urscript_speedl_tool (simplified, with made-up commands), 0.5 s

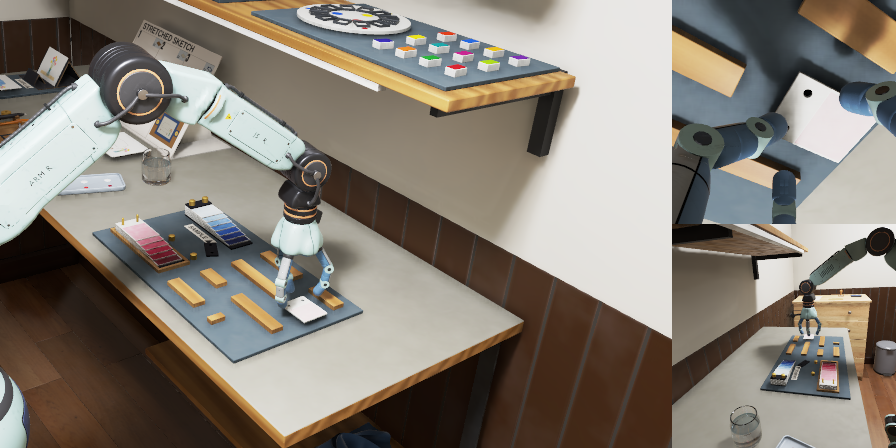R -2 783 1290, 0 100 0, 65 0 -76, 51, tips 0 -6 145, 41 23 147, -41 24 147. Base. Camera 833, 5 44 90, 99 -10 0

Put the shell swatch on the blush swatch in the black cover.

speedl(in_tool([0.009, 0.012, 0.008, 0.00, 0.00, -0.05]), a=5)
rq_move(163)
set_thumb([0.000, 0.000, 0.000])
set_index([0.000, 0.000, 0.000])
set_middle([0.000, 0.000, 0.000])
set_base([0.000, 0.000, 0.000])
